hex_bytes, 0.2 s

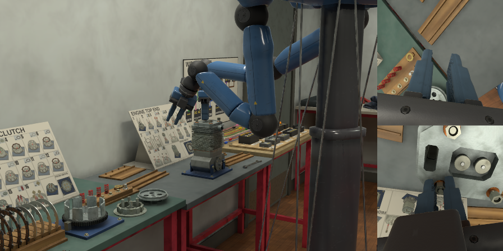R 75 321 2152, 0 100 0, -20 0 -98, 14. L -62 283 1835, -43 85 30, 90 42 9, 22. Base. Camera 1349, 0 17 99, 100 0 0

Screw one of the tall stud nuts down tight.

8067FF7FE7F17EA802BEA800800800800800800C34800800800
